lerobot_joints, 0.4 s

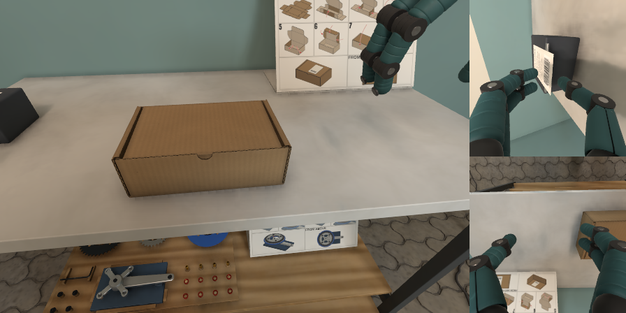R joints 56 65 -34 125 78 -103 -26, 400 -244 969, 15 -1 -99, 1 100 -1, 92, tips 0 -55 146, 12 54 147, -12 54 146. L joints 17 68 -27 97 1 -20 70, 574 445 871, 92 -3 -38, -38 3 -92, 28, tips 0 23 145, 12 -22 146, -12 -23 146. Torso joints 481. Base. Head -8 39. Camera 193 -12 1047, 77 -11 -63, -14 -99 0
{"right_j1.pos": 56.1, "right_j2.pos": 65.3, "right_j3.pos": -34.3, "right_j4.pos": 124.7, "right_j5.pos": 77.9, "right_j6.pos": -103.2, "right_j7.pos": -26.3, "right_grip.pos": 73, "right_thumb_x.pos": 0.0, "right_thumb_y.pos": -55.2, "right_thumb_z.pos": 145.5, "right_index_x.pos": 11.5, "right_index_y.pos": 53.8, "right_index_z.pos": 146.8, "right_middle_x.pos": -11.5, "right_middle_y.pos": 53.8, "right_middle_z.pos": 146.4, "left_j1.pos": 17.2, "left_j2.pos": 68.3, "left_j3.pos": -27.2, "left_j4.pos": 96.7, "left_j5.pos": 1.0, "left_j6.pos": -20.3, "left_j7.pos": 70.2, "left_grip.pos": 22, "left_thumb_x.pos": 0.0, "left_thumb_y.pos": 23.1, "left_thumb_z.pos": 145.1, "left_index_x.pos": 11.5, "left_index_y.pos": -21.8, "left_index_z.pos": 146.3, "left_middle_x.pos": -11.5, "left_middle_y.pos": -22.6, "left_middle_z.pos": 145.9, "t1.pos": 480.8, "forward.pos": 0.0, "left.pos": 0.0, "turn_left.pos": 0.0, "pan.pos": -8.1, "tilt.pos": 38.9}

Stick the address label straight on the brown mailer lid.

{"right_j1.pos": 56.1, "right_j2.pos": 65.4, "right_j3.pos": -34.3, "right_j4.pos": 124.7, "right_j5.pos": 77.9, "right_j6.pos": -103.2, "right_j7.pos": -26.3, "right_grip.pos": 73, "right_thumb_x.pos": 0.0, "right_thumb_y.pos": -55.5, "right_thumb_z.pos": 145.5, "right_index_x.pos": 11.5, "right_index_y.pos": 53.8, "right_index_z.pos": 146.7, "right_middle_x.pos": -11.5, "right_middle_y.pos": 54.4, "right_middle_z.pos": 146.3, "left_j1.pos": 22.7, "left_j2.pos": 65.3, "left_j3.pos": -30.9, "left_j4.pos": 90.2, "left_j5.pos": 2.1, "left_j6.pos": -18.5, "left_j7.pos": 68.2, "left_grip.pos": 23, "left_thumb_x.pos": 0.0, "left_thumb_y.pos": 24.5, "left_thumb_z.pos": 146.3, "left_index_x.pos": 11.5, "left_index_y.pos": -22.4, "left_index_z.pos": 146.7, "left_middle_x.pos": -11.5, "left_middle_y.pos": -22.9, "left_middle_z.pos": 147.2, "t1.pos": 480.9, "forward.pos": 0.1, "left.pos": 0.1, "turn_left.pos": 0.0, "pan.pos": -8.1, "tilt.pos": 38.9}
